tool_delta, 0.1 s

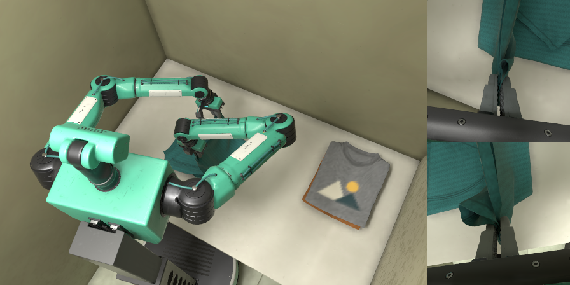R -268 1539 692, 10 99 -5, 89 -11 -43, 6. L -185 1538 872, 24 97 -11, -87 26 42, 5. Base. Camera 1792, -12 89 43, 99 13 0

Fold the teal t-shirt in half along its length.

R500486500499500500501 L500514498500500500495 B500500500
